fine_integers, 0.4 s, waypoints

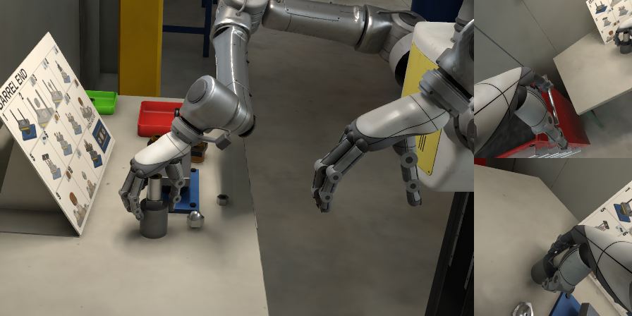R 671 121 54, 0 0 -100, 96 26 0, 49, tips 13 17 134, 26 81 135, 7 82 136, -12 47 60. L 417 531 319, 0 0 -100, -100 0 0, 104, tips 9 10 133, 25 -112 135, 7 -113 135, -11 -113 131. Base. Camera 725 1292 750, -16 -88 -44, -99 13 8
67056,12068,5449,19040,24956,-38,4865,1304,1684,13408,2637,8123,13544,745,8215,13577,-1158,4713,6006,41703,53085,31900,22198,-22193,-1,10370,877,991,13309,2490,-11246,13485,651,-11257,13531,-1137,-11328,13127,0,0,0

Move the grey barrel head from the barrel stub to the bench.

67011,12055,5446,18943,24979,16,6496,1178,1025,13410,2541,9086,13546,747,9086,13579,-1157,4568,6658,41710,53124,31895,22208,-22203,-2,10370,877,991,13309,2490,-11246,13485,651,-11257,13531,-1137,-11328,13127,-42,63,3
